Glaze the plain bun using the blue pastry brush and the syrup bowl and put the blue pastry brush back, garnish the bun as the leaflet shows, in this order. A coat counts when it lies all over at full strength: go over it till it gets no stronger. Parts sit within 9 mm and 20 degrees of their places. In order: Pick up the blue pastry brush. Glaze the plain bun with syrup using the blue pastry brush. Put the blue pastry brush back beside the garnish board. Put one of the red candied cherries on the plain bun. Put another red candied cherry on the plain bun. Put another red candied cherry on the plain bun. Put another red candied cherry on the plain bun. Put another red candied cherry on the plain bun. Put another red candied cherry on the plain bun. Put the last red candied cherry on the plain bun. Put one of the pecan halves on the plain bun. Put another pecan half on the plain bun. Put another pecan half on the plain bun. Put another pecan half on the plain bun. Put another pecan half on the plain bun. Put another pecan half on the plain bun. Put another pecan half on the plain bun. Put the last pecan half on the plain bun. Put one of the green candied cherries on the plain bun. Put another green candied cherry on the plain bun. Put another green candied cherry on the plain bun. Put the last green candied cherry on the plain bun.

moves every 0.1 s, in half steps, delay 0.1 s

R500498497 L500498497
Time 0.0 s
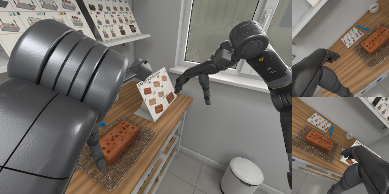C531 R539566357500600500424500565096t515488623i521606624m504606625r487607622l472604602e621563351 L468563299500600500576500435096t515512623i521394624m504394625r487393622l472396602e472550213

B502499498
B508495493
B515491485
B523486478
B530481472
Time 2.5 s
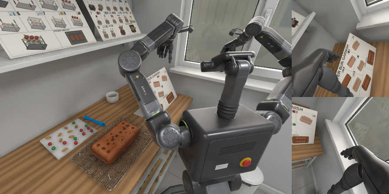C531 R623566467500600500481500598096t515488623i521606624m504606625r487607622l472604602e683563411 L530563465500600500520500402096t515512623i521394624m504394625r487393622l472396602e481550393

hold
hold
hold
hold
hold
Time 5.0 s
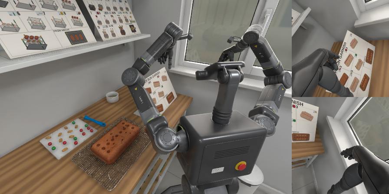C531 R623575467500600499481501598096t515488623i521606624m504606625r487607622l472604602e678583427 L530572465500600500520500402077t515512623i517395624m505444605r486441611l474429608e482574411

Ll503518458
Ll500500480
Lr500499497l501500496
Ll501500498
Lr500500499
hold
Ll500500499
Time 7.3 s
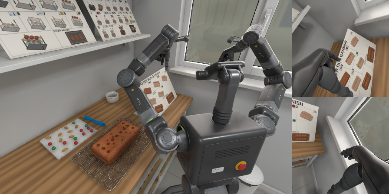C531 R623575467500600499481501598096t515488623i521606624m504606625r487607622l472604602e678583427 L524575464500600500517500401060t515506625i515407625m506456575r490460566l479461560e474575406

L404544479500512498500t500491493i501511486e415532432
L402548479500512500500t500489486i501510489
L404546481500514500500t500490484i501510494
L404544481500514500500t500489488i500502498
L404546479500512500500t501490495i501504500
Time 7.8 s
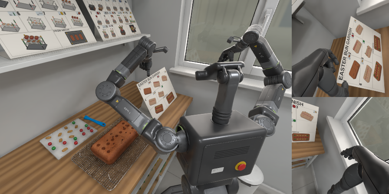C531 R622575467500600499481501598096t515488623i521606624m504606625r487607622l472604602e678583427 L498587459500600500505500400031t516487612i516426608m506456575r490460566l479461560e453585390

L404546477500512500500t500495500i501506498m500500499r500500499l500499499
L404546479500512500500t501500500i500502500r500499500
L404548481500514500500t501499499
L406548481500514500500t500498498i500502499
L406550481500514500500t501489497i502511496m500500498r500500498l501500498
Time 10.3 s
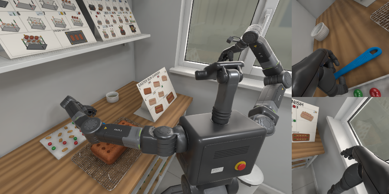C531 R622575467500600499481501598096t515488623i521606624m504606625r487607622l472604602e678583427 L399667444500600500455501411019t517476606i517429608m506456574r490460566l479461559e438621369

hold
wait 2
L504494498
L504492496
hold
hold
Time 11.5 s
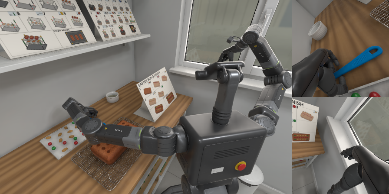C531 R622575467500600499481501598096t515488623i521606624m504606625r487607622l472604602e678583427 L400671445500600500455500411019t517476606i517429608m506456574r490460566l479461559e439622370

L500514496
R500496496502500500500 Li500500501
L499506494498500500500t500502501
R500498498
hold
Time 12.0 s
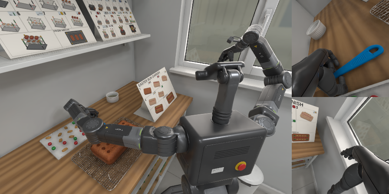C531 R622575467500600500481500598096t515488623i521606624m504606625r487607622l472604602e678583427 L400673446500600500455500411018t516476606i517430607m506456574r490460566l479461559e439623370

Lt501496500i500505501
Lt501490500i501510501
Lt501489500i501511501
Lt500498500i500501500m500500499
Lt501497498i501502498m500500497r500500497l500500498
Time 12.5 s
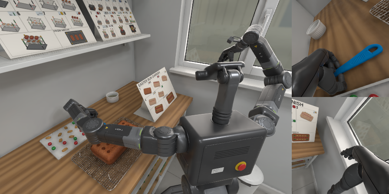C531 R622575467500600500481500598096t515488623i521606624m504606625r487607622l472604602e678583427 L400673445500600500455500411007t517469606i518438607m506456574r490460566l479461559e439623370

Lt501495497i501505497
Li501505498m500500497r500500497l500500497
Lt501493498i501507498m500500497r500500497
L500498496i501508498m500500497r500500497l501499498
L500490496t501493498m500500497r500500497l501499498
L502472500m500500497r500500497l500499498
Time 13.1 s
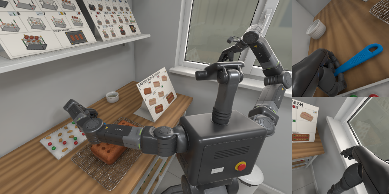C531 R622575467500600500481500598096t515488623i521606624m504606625r487607622l472604602e678583427 L400673445500600500455500411006t517468605i518438606m507456569r490460561l479460556e439623370

L504446504500498500500t501492497i502508497m500500497l500500498
L509424513500494496500t501491497m500500497r500499498l500500498
L513406524501490492500
L520398537501484488500t501491496m500499497r500499499l500499498
L525400547500480486500
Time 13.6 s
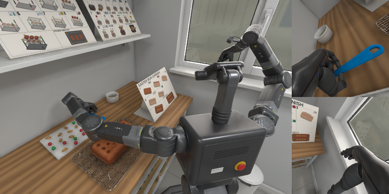C531 R622575467500600500481500598096t515488623i521606624m504606625r487607622l472604602e678583427 L401659448503600500458502409005t518467606i519438607m507456565r490460558l479459552e439618373

L528412556502476482500r499499499
L533432564504474480500
L534456568505472478500
L538472573507470477500r500499499
L538482571509470477500
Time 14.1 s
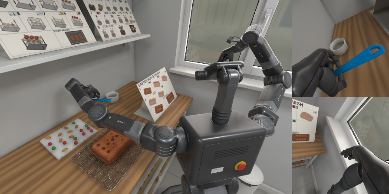C531 R622575467500600500481500598096t515488623i521606624m504606625r487607622l472604602e678583427 L409640464520598505480509402006t518467606i519438607m507455563r490459557l478458551e444611385

L538486571508470479500e507506513
L536488573510470479500e507506511
L538488573514470480500
L540490573514472480500
L540488575516472480500
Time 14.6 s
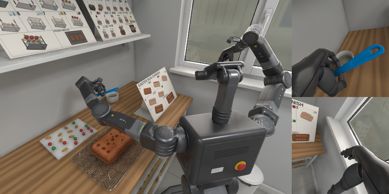C531 R622575467500600500481500598096t515488623i521606624m504606625r487607622l472604602e678583427 L419636484536591521510518402006t518467606i519438607m507455563r490458556l478458551e446612389

L542488575518470480500
L542488575518470482500
L544486576520472484500
L543488578522472484500
L540490571522474486500e514506522
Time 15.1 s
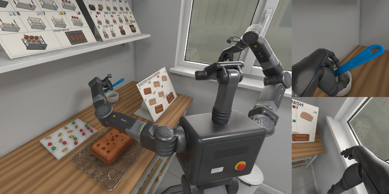C531 R622575467500600500481500598096t515488623i521606624m504606625r487607622l472604602e678583427 L430633506542579544538529412006t518467606i519438607m507455563r490458556l478458551e448617393

L539492563519476490500
L529490548515482494500
L520492533511488495500
L510494517506492497500
hold
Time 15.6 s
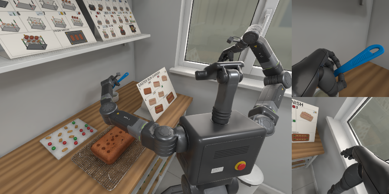C531 R622575467500600500481500598096t515488623i521606624m504606625r487607622l472604602e678583427 L438631522539567563556536426006t518467606i519438607m507455563r490458556l478458551e451618398

hold
hold
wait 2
L498498496
L498500496
hold
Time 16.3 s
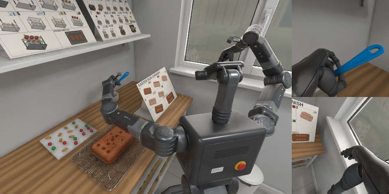C531 R622575467500600500481500598096t515488623i521606624m504606625r487607622l472604602e678583427 L438631523539567564557537427006t518467606i519438607m507455563r490458556l478458551e452618398

hold
hold
L502506498
L502520498
L502544496
L502562496502500500500
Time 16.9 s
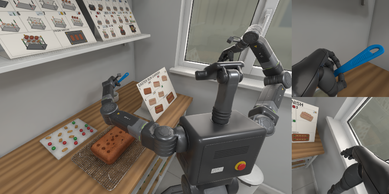C531 R622575467500600500481500598096t515488623i521606624m504606625r487607622l472604602e678583427 L438634523538567564557537427006t518467606i519438607m507455563r490458556l478458551e451619398

L501570494
L502568496
L502550496
L502528496
L500494496
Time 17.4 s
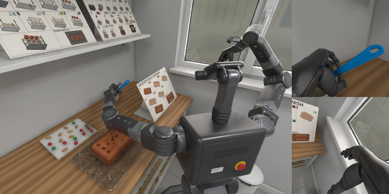C531 R622575467500600500481500598096t515488623i521606624m504606625r487607622l472604602e678583427 L438651522539566564557537427006t518467606i519438607m507455563r490458556l478458551e452628397

L502466498
L502428496e492456499
L503404490500502500500e489444493
L502402464498508500500
L506422434496514500500
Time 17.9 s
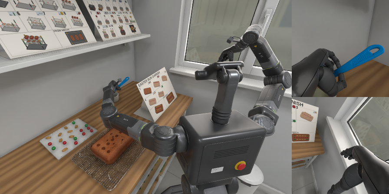C531 R622575467500600500481500598096t515488623i521606624m504606625r487607622l472604602e679583427 L438639521539566564557538427006t518467606i519438607m507455563r490458556l478458551e450622396

L505450408494520497500
L508476392493524495500
L509492386492526497500
L509494386492526497500
L509492386492526497500e478500415
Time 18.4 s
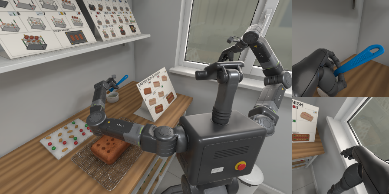C531 R622575467500600500481500598096t515488623i521606624m504606625r487607622l472604602e679583427 L440628498550568553545532417006t518467606i519438607m507455563r490458556l478458551e440619376

L511492385492528497500e481490417
L511492385492528497500
L511494387492526497500
L511492389492526499500
L511492387492528499500t502491496i500508497r500499500
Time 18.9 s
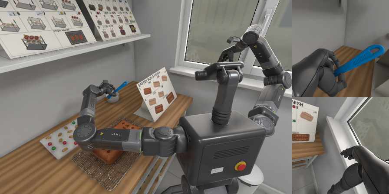C531 R622575467500600500481500598096t515488623i521606624m504606625r487607622l472604602e678583427 L443627468561570536526526407006t518467606i519438607m507455563r490458556l478458551e436617354

L511492387492528499500
L511494387492528499500
L511494387490528499500
L511492389490526501500
L511492389492526501500
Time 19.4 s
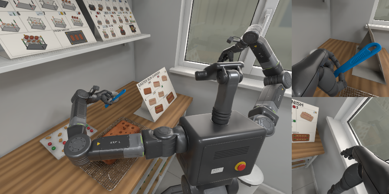C531 R622575467500600500481500598096t515488623i521606624m504606625r487607622l472604602e678583427 L445626438568572516503519402006t518467606i518438607m507455563r490457556l478458551e437614336

L513492387492528501500
L513494389492528501500
L513494389492526501500
L511494389492526501500e520496450
L511492389492528503500
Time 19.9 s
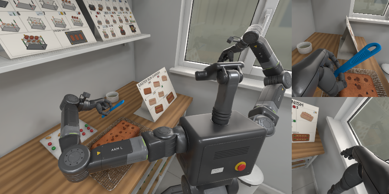C531 R622575466500600500481500598096t515488623i521606624m504606625r487607622l472604602e678583427 L448625408568573496481512403006t519467606i518438607m507455563r490457556l478458551e442611320

L513492389492528503500
L513494389492526503500
L513494389494526503500
L512500393493526505500
L511526409494524503500
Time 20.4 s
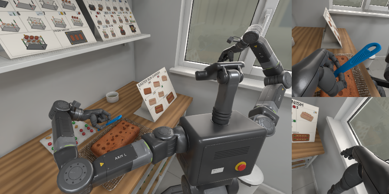C531 R622575466500600500481500598096t515488623i521606624m504606625r487607622l472604602e678583427 L451624377563574476459505409006t519467606i518438607m507455563r490457556l478458551e449609306

L508550428494518503500
L505554458496512502500
L502544486
L502524500
L502506502
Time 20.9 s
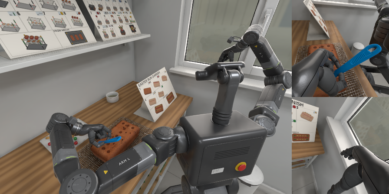C531 R622575466500600500481500598096t515488623i521606624m504606625r487607622l472604602e678583427 L453635361557574465447500415006t519467606i518438607m507455563r490457556l478458551e455609298

hold
hold
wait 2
L502498504
L501498506
Lt500491496i502509496
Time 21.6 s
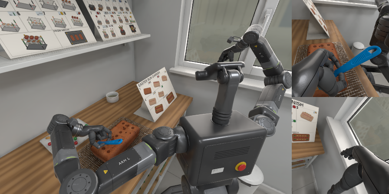C531 R622575466500600500481500598096t515488623i521606624m504606625r487607622l472604602e678583427 L453636361557574465447500415006t519467606i518438608m507455563r490457556l478458551e455609298

L502498502
hold
hold
L513498491
L528498481
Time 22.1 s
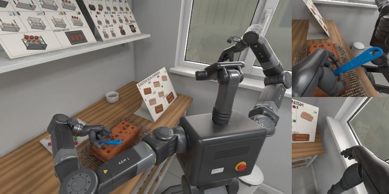C531 R622575466500600500481500598096t515488623i521606624m504606625r487607622l472604602e678583427 L453636361557574465447500415006t518467606i519438608m507455563r490457556l478458551e455609298

L544498467e535506460
L557498456
L562498453
L562498455
L549498463
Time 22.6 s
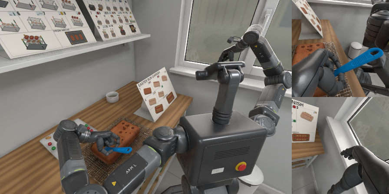C531 R622575466500600500481500598096t515488623i521606624m504606625r487607622l472604602e678583427 L466636351557574465447500415006t518467606i519438608m507455563r490457556l478458551e465610288

L535498476
L524498499
L516498520
L499498528
L479498528
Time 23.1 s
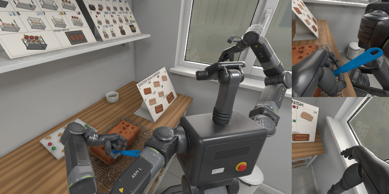C531 R622575466500600500481500598096t515488623i521606624m504606625r487607622l472604602e678583427 L473636350557574465447500415006t518467606i519438608m507455563r490457556l478458551e470610284

L458498533
L445498544
L438500549
L440500547
L453500539
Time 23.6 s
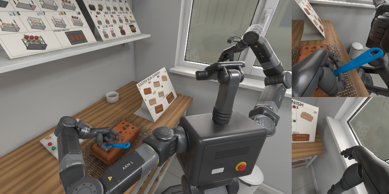C531 R622575466500600500481500598096t515488623i521606624m504606625r487607622l472604602e679583427 L460636359557574465447500415006t518467606i519438608m507455563r490457556l478458551e460609292

L470498531
L496498534
L519498541
L532498522
L535498494
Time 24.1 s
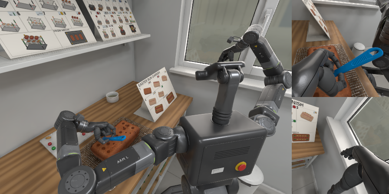C531 R622575466500600500481500598096t515488623i521606624m504606625r487607622l472604602e678583427 L457636368557574464447500415006t518467606i519438608m507455563r490457556l478458551e453609301

L546496469e533506460
L559496459
L564498455
L561498457
L550498466
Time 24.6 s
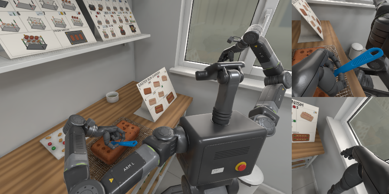C531 R622575466500600500481500598096t515488623i521606624m504606625r487607622l472604602e678583427 L471636359557574465447500415006t518467606i519438608m507455563r490457556l478458551e461610291

L537498478
L524498501
L516500518
L499502526
L479502526
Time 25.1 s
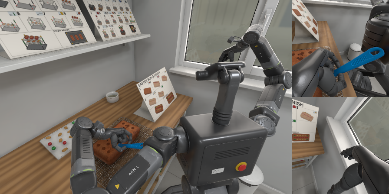C531 R622575466500600500481500598096t515488623i521606624m504606625r487607622l472604602e678583427 L478635357557574465447500415006t517467606i519439607m507455563r490457556l478458551e467610286

L458500533
L443498542
L436498547
L438500545
L449500536
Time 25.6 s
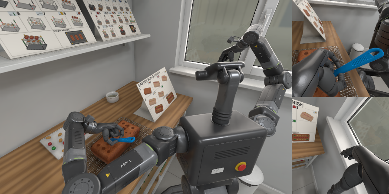C531 R622575466500600500481500598096t515488623i521606624m504606625r487607622l472604602e678583427 L465636367557574465447500415006t517467606i519439607m507455563r490457556l478458551e457609295

L465496526
L482482514
L497464510500498500500
L499446528502494500500
L494438554504488498500
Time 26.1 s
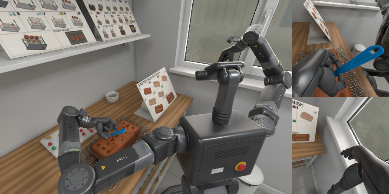C531 R622575466500600500481500598096t515488623i521606624m504606625r487607622l472604602e678583427 L458629374558574466449501414006t517467606i519439607m507455563r490457556l478458551e450609304

L489458581504484496500
L486486601504480496500
L485502609504478496500
L485504609506476497500
L486504607508476497500
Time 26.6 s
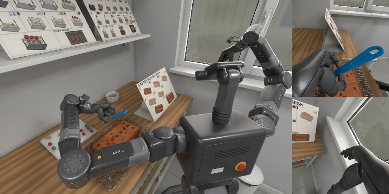C531 R622575466500600500481500598096t515488623i521606624m504606625r487607622l472604602e678583427 L455625396564573478463505407006t517467606i519439607m507455563r490457556l478458551e444610316

L485504609508476497500
L485506609508476499500
L485506609506476499500
L486506607508476499500
L488506607508474499500
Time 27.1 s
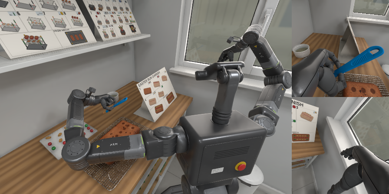C531 R622575467500600500481500598096t515488623i521606624m504606625r487607622l472604602e678583427 L450626426569572497483512402006t517467606i519439607m507455563r490457556l478458551e438613332

L488506607508474499500
L487504609508474501500
L487504609510472501500
L488504607510472501500e499506560
L488506607510472501500
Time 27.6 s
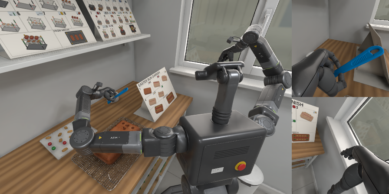C531 R622575467500600500481500598096t515488623i521606624m504606625r487607622l472604602e678583427 L446628455568571518506519402006t517467606i519439607m507455563r490457556l478458551e436617349

L488504605510472503500
L490508606510470503500
L490506606510470503500
L490506608510470503500
L490504608510468503500e520498571
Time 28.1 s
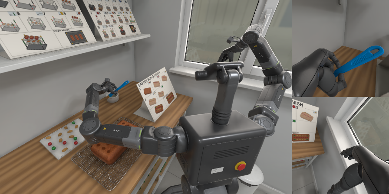C531 R622575467500600500481500598096t515488623i521606624m504606625r487607622l472604602e678583427 L443630484560570539529526408006t517467606i519439607m507455563r490457556l478458551e438619367

L492504606509468505500e524494571
L492504606511468505500e529494576
L492506604509470505500e537494581
L491504598509472505500
L493502574507478507500
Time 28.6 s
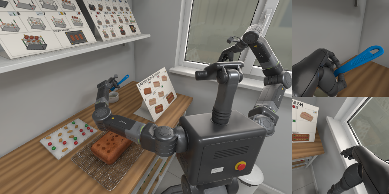C531 R622575467500600500481500598096t515488623i521606624m504606625r487607622l472604602e678583427 L439632513546567558551534421006t517467606i519439607m507455563r490457556l478458551e445619388

L494500548505484505500
L495498522
L499496506502496502500
L500496498
hold
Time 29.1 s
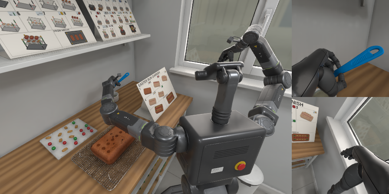C531 R622575467500600500481500598096t515488623i521606624m504606625r487607622l472604602e678583427 L438632523538566565557538427006t517467606i519439607m507455563r490457556l478458551e451618398

hold
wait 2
L503496494
hold
L500496496
hold
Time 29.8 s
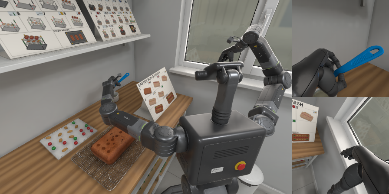C531 R622575467500600500481500598096t515488623i521606624m504606625r487607622l472604602e678583427 L438632522538566565557538427006t517467606i519439607m507455563r490457556l478458551e451618397

hold
L502508498
L502522498
L502544498
L502562500
